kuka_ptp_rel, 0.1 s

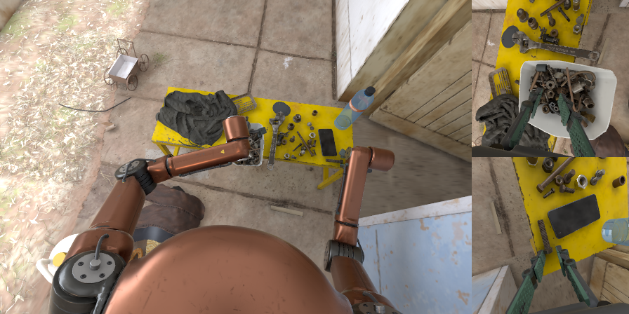R joints 30 16 13 92 13 -89 83, 673 -433 459, 32 -1 -95, 94 5 32, 30. L joints 55 29 -53 104 33 -88 157, 674 32 540, 33 -11 -94, -94 3 -33, 40. Torso joints 157. Camera 249 8 1421, 36 5 -93, 15 -99 0

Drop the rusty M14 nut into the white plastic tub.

R: GRIP(30.0)
